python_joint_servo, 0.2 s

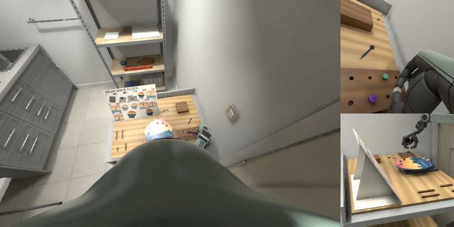R joints 39 -5 98 7 -56 -12, 464 -265 58, 0 -1 -100, 87 -49 0, 2, tips 22 41 128, 25 70 131, 8 53 77, -13 50 68. Torso joints 822. Base. Camera 99 -3 968, 53 -2 -85, -4 -100 0
arm.servo_j([0.688, -0.083, 1.704, 0.120, -0.981, -0.207])
arm.gripper.move(0.002)
arm.move_thumb(0.022, 0.041, 0.128)
arm.move_index(0.025, 0.070, 0.131)
arm.move_middle(0.008, 0.053, 0.077)
arm.move_ring(-0.013, 0.050, 0.068)
torso.move(0.822)
base.move(0.000, 0.000, 0.000)

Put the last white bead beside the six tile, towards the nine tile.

arm.servo_j([0.621, -0.129, 1.834, 0.026, -1.055, -0.050])
arm.gripper.move(0.000)
arm.move_thumb(0.023, 0.049, 0.125)
arm.move_index(0.026, 0.061, 0.126)
arm.move_ring(-0.013, 0.051, 0.068)
